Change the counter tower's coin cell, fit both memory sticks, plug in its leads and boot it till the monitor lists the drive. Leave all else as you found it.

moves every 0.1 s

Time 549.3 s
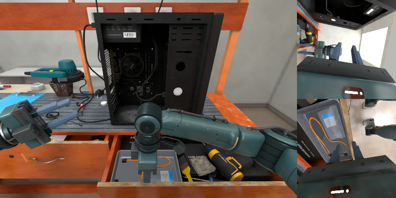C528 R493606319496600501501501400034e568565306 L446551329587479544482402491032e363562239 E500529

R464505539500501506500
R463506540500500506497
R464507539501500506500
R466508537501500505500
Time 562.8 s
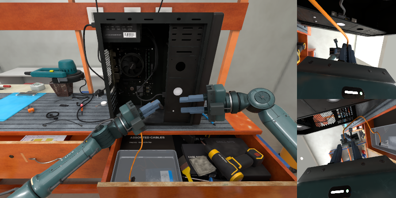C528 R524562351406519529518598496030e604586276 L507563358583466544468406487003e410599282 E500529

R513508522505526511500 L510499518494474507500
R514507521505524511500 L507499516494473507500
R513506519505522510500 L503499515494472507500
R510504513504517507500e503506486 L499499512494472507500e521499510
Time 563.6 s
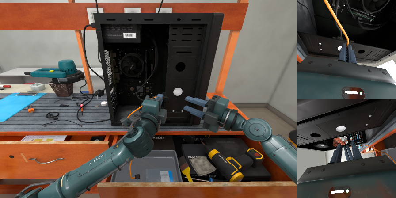C528 R531566361425498567499600501030e606594263 L508562366528491596495400492003e427599289 E500529

L488499496493474503500
L490500495494479502500
L493500496495486501500
L496500498498493501500
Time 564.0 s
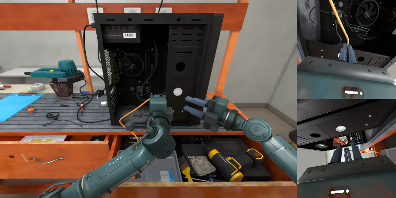C528 R531566361425499567499600501030e606594264 L504562364502499600499400499003e440599289 E500529

hold
hold
hold
hold
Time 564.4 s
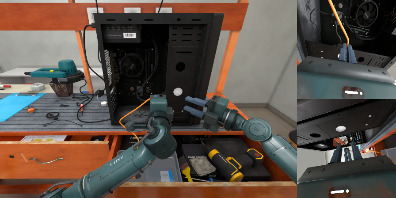C528 R531566361425499566499600501030e606594264 L504562364501499600499400499003e441599289 E500529

hold
hold
hold
hold
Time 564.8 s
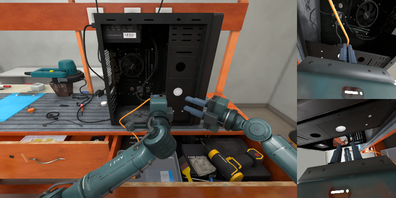C528 R531566361425499566499600501030e606594264 L504562364501499600499400499003e441599289 E500529

hold
R503500500500501500493 L500500502499499499500
R514500501500505500500 L498500508493497498500
R527499502500511500500 L498499515487495496500
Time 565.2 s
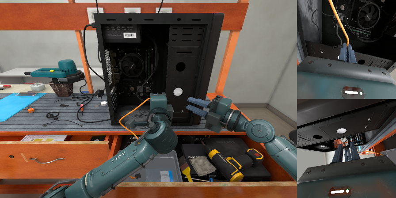C528 R535566362429499571499600501023e608594262 L503562367498506600497400506003e443599290 E500529

R536499503500515500493 L497499521482494494500
R540498503500516500500 L497500523479493493500
R540498507500518500494 L500500522484495495500
R539498514500520500500e481526494 L503500520490497497500
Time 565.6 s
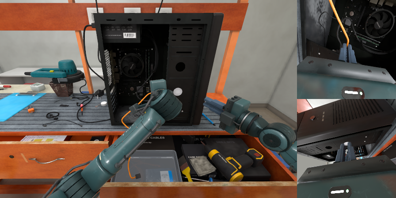C528 R552565364449499586499600501009e611593255 L503562376491532594487406531003e454590295 E500529

R530499527500521500497e462534512 L503500518
R521500538500521500500e452532527 L504499515
R510500536500516500497e457520529 L502500509
R503500529500510501500e468510524
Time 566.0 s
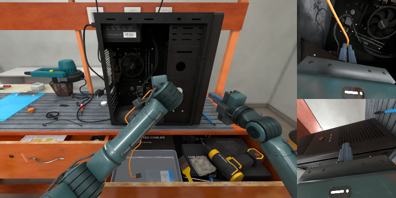C528 R560565378473499596499600501000e595605262 L504562382491534594486406533003e457586297 E500529

R498500521e480503518
R495500514500501500500
R496500507
hold
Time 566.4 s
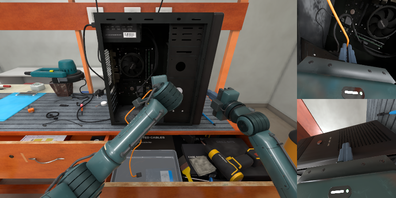C528 R559565383476498597499600501000e589605268 L504562382491534594486406532003e457586297 E500529

hold
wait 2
L501500500
L502500500
L503500500
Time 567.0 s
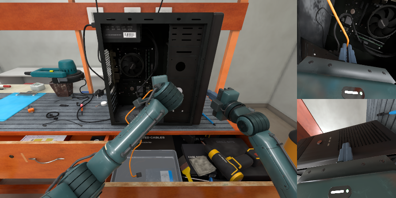C528 R559565383476498597499600501000e589605268 L505562382491534594486406532003e457586297 E500529

L503500500
L503500500
L502500500
L502500500
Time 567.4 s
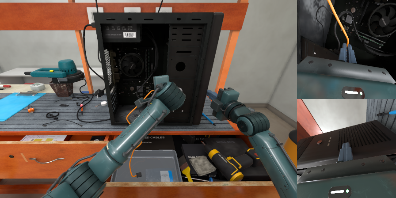C528 R559565383476498597499600501000e589605268 L506562382491534594487406532003e458585297 E500529

hold
L502500500
hold
L502500500
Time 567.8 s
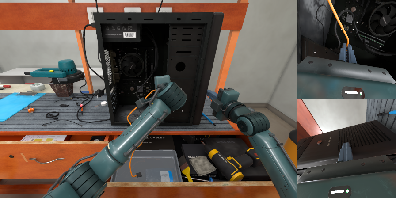C528 R559565383476498597499600501000e589605268 L507562382491534594487406533003e458585297 E500529

L502500500
L502500499
L503500499
L504500500
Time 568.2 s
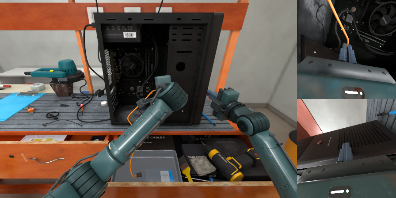C528 R559565383476498597499600501000e589605268 L507562381490534594486406532003e459585297 E500529

R500500500 L500500500
hold
hold
hold
hold
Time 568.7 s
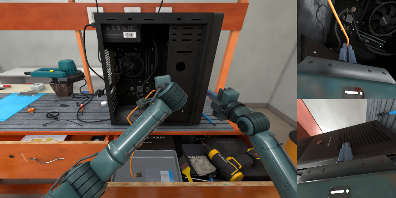C528 R559565383476498597499600501000e589605268 L507562381491534594486406532003e459585297 E500529

hold
L501500500500501501500
R499500500
L501501499
L501502498
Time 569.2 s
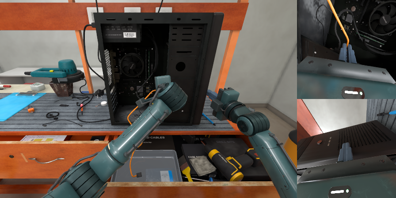C528 R559565383476498597499600501000e589605268 L507562381491534594488406532003e459585297 E500529

L501502498
L501502498
L501503497
L502503498500501501500
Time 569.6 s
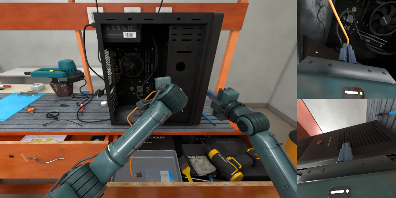C528 R559565383476498597499600501000e589605268 L507563380491534594487406532003e458586296 E500529

R498500500 L502500500500504503500
L503499502499508505500
L502498503499508505500
R497500500 L501498502500506504500
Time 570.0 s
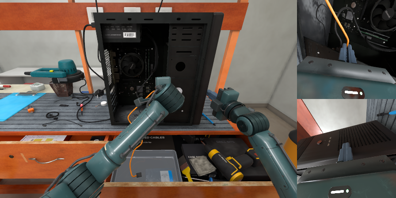C528 R559565383476499597499600501000e589605268 L508562381497534594496406534003e456586297 E500529

L501498502500505503500
L501499502500505503500
hold
hold
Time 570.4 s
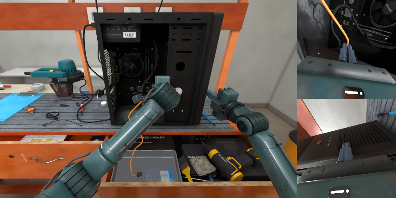C528 R559565383476498597499600501000e589606268 L508562382502534594502406533003e454586298 E500529

hold
hold
hold
R496500500 L501500500
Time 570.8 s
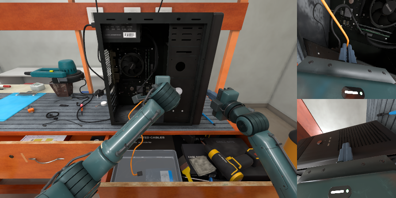C528 R559565383476498597499600501000e589606268 L508562382502533594502406533003e454586298 E500529

R495500500 L502500500
R494500500 L503500500
R493500499 L504500499500501500500
hold
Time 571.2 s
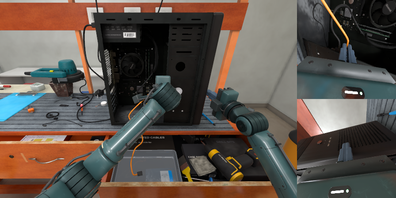C528 R559565383477498597499600501000e588606268 L509562382501533594502406533003e454585298 E500529

hold
R494500500 L503500500
R496500500
R497500500 L502500500
R499500500 L501500500500501500511
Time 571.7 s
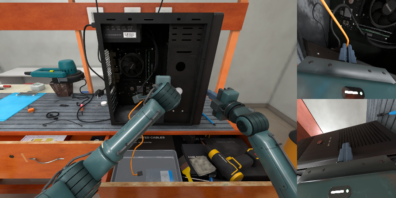C528 R559565383477498597499600501000e589606268 L509562382501533594502406533003e454585298 E500529

hold
hold
hold
hold
